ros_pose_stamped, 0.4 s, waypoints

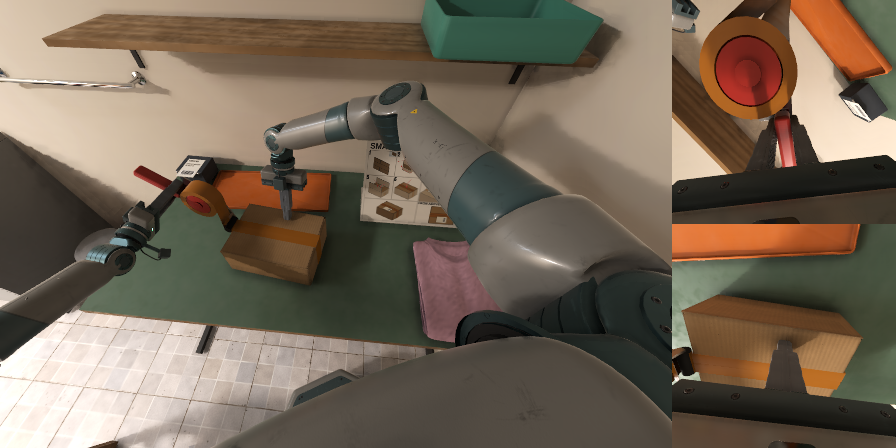R 678 -75 929, -20 13 -97, -57 -82 0, 0. L 813 215 1044, 82 -57 0, 31 44 -84, 22. Base. Head -22 52. Camera 126 -27 1563, 57 -23 -79, -37 -93 0
right_pose: {position: {x: 0.6780, y: -0.0753, z: 0.9291}, orientation: {x: -0.948, y: 0.296, z: 0.115, w: 0.034}}
right_gripper: {position: 0.0000}
left_pose: {position: {x: 0.8128, y: 0.2154, z: 1.0439}, orientation: {x: -0.141, y: 0.693, z: -0.509, w: 0.491}}
left_gripper: {position: 0.0219}
base: {forward: 0.0000, left: 0.0000, turn_left: 0.000}
head: {pan: -0.383, tilt: 0.906}

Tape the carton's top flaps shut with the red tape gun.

right_pose: {position: {x: 0.6779, y: -0.0737, z: 0.9255}, orientation: {x: -0.948, y: 0.295, z: 0.115, w: 0.037}}
left_pose: {position: {x: 0.8115, y: 0.2141, z: 1.0066}, orientation: {x: -0.169, y: 0.687, z: -0.529, w: 0.470}}
left_gripper: {position: 0.0000}
